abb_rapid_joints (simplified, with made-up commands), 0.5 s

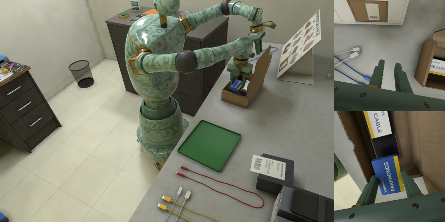R joints 124 16 -105 79 -102 103 -53, 574 -66 111, -2 -1 -100, 99 -15 -2, 48. L joints 121 47 -95 95 123 -102 71, 610 249 143, 26 -4 -97, -15 -99 0, 22. Torso joints 191. Base. Camera 782 -1042 814, -42 62 -66, 87 48 -11
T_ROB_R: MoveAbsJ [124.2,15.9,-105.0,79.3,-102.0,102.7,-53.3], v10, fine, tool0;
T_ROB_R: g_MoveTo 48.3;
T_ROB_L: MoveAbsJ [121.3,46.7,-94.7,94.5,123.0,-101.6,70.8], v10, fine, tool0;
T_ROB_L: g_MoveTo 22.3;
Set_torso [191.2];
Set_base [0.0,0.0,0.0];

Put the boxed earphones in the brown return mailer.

T_ROB_R: MoveAbsJ [123.1,10.5,-104.4,73.8,-101.7,102.4,-53.5], v80, fine, tool0;
T_ROB_R: g_MoveTo 40.5;
T_ROB_L: MoveAbsJ [121.3,46.8,-94.6,94.5,123.0,-101.5,70.7], v10, fine, tool0;
Set_base [-0.1,0.0,0.0];
